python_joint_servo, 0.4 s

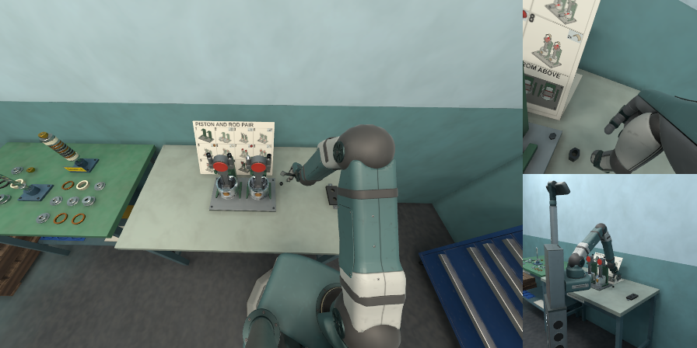R joints -30 45 114 -20 28, 529 303 82, -5 30 -95, 99 14 -1, 17, tips 15 24 124, 16 69 125, 6 43 73. Torso joints 701. Base. Head 26 55. Camera 5 206 841, 51 25 -82, 44 -90 0
arm.servo_j([-0.522, 0.789, 1.998, -0.341, 0.487])
arm.gripper.move(0.017)
arm.move_thumb(0.015, 0.024, 0.124)
arm.move_index(0.016, 0.069, 0.125)
arm.move_middle(0.006, 0.043, 0.073)
torso.move(0.701)
base.move(0.000, 0.000, 0.000)
head.move(0.460, 0.961)

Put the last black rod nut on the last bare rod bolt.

arm.servo_j([-0.537, 0.817, 1.995, -0.370, 0.481])
arm.gripper.move(0.019)
arm.move_thumb(0.015, 0.023, 0.124)
arm.move_index(0.016, 0.071, 0.125)
arm.move_middle(0.006, 0.043, 0.075)
